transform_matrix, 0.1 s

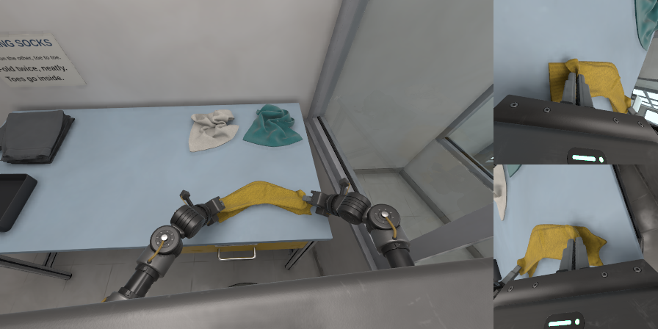R 466 -271 839, 54 38 -75, -17 -82 -54, 2. L 476 58 839, 54 -37 -75, 19 -82 54, 4. Base. Head -6 56. Camera 120 -7 1624, 55 -6 -83, -10 -99 0
right matrix: 0.823 -0.173 0.541 0.466 -0.422 -0.823 0.379 -0.271 0.379 -0.540 -0.751 0.839; gripper: 0.002
left matrix: 0.819 0.189 0.543 0.476 0.437 -0.818 -0.374 0.058 0.373 0.544 -0.752 0.839; gripper: 0.004
base: 0.000 0.000 0.000
head: -0.104 0.979

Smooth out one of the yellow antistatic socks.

right matrix: 0.823 -0.175 0.541 0.462 -0.426 -0.819 0.384 -0.271 0.376 -0.547 -0.748 0.833; gripper: 0.004
left matrix: 0.819 0.189 0.542 0.472 0.437 -0.817 -0.376 0.058 0.372 0.545 -0.752 0.833; gripper: 0.000
